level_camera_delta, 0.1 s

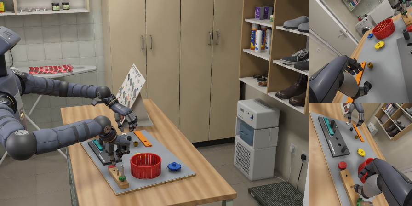R -162 734 1434, 0 100 0, 49 -1 87, 9, tips 15 29 124, 15 64 126, 7 44 74, -9 40 66, -21 39 60. L -148 751 1805, 22 96 -14, -80 26 54, 45, tips 15 -17 124, 21 -77 126, 4 -77 125, -12 -78 122, -27 -80 109. Base. Camera 828, 0 32 95, 100 1 0

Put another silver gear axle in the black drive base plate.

R504516489499500500501t500500500i500500500m500500500r500500500l500500500 L500500500500500500501t500501500i500500500m500499500 B500500500
